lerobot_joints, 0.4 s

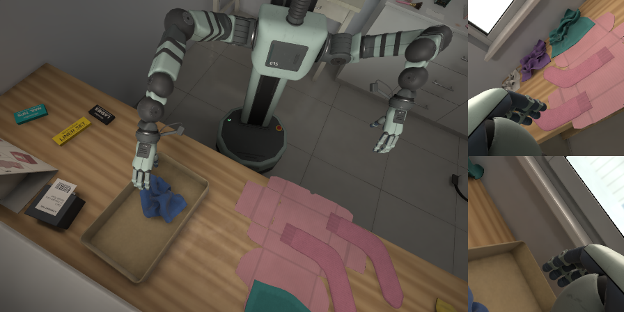R joints 128 37 31 62 27 -15 -48, 693 -396 973, 21 0 -98, 98 -5 21, 70, tips 12 -2 105, 18 81 106, 3 81 106, -11 80 103. L joints 158 59 53 113 75 -10 -39, 464 305 1042, 0 0 -100, -100 0 0, 81, tips 13 10 103, 18 -89 104, 3 -89 105, -11 -90 102. Torso joints 624. Base. Camera 937 -189 1664, -46 5 -89, -12 99 11
{"right_j1.pos": 127.8, "right_j2.pos": 37.2, "right_j3.pos": 31.3, "right_j4.pos": 61.9, "right_j5.pos": 26.7, "right_j6.pos": -15.1, "right_j7.pos": -47.6, "right_grip.pos": 87, "right_thumb_x.pos": 12.2, "right_thumb_y.pos": -2.3, "right_thumb_z.pos": 104.6, "right_index_x.pos": 17.5, "right_index_y.pos": 80.5, "right_index_z.pos": 105.5, "right_middle_x.pos": 3.2, "right_middle_y.pos": 80.7, "right_middle_z.pos": 105.5, "right_ring_x.pos": -10.8, "right_ring_y.pos": 80.4, "right_ring_z.pos": 102.5, "left_j1.pos": 158.2, "left_j2.pos": 58.7, "left_j3.pos": 52.6, "left_j4.pos": 113.1, "left_j5.pos": 74.5, "left_j6.pos": -10.4, "left_j7.pos": -39.4, "left_grip.pos": 100, "left_thumb_x.pos": 12.6, "left_thumb_y.pos": 10.3, "left_thumb_z.pos": 103.3, "left_index_x.pos": 17.7, "left_index_y.pos": -89.0, "left_index_z.pos": 104.3, "left_middle_x.pos": 3.4, "left_middle_y.pos": -89.5, "left_middle_z.pos": 105.3, "left_ring_x.pos": -10.6, "left_ring_y.pos": -90.1, "left_ring_z.pos": 102.1, "t1.pos": 624.3, "forward.pos": 0.0, "left.pos": 0.0, "turn_left.pos": 0.0}

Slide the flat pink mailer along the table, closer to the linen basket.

{"right_j1.pos": 127.8, "right_j2.pos": 36.9, "right_j3.pos": 31.2, "right_j4.pos": 62.0, "right_j5.pos": 26.7, "right_j6.pos": -14.8, "right_j7.pos": -47.7, "right_grip.pos": 87, "right_thumb_x.pos": 12.3, "right_thumb_y.pos": -2.2, "right_thumb_z.pos": 104.6, "right_index_x.pos": 17.4, "right_index_y.pos": 80.7, "right_index_z.pos": 105.5, "right_middle_x.pos": 3.3, "right_middle_y.pos": 80.9, "right_middle_z.pos": 105.5, "right_ring_x.pos": -10.8, "right_ring_y.pos": 80.6, "right_ring_z.pos": 102.5, "left_j1.pos": 157.9, "left_j2.pos": 58.6, "left_j3.pos": 52.5, "left_j4.pos": 112.7, "left_j5.pos": 74.4, "left_j6.pos": -10.4, "left_j7.pos": -39.6, "left_grip.pos": 100, "left_thumb_x.pos": 12.6, "left_thumb_y.pos": 10.3, "left_thumb_z.pos": 103.3, "left_index_x.pos": 17.7, "left_index_y.pos": -89.0, "left_index_z.pos": 104.3, "left_middle_x.pos": 3.4, "left_middle_y.pos": -89.5, "left_middle_z.pos": 105.3, "left_ring_x.pos": -10.6, "left_ring_y.pos": -90.1, "left_ring_z.pos": 102.1, "t1.pos": 624.3, "forward.pos": 32.1, "left.pos": 76.6, "turn_left.pos": -8.4}
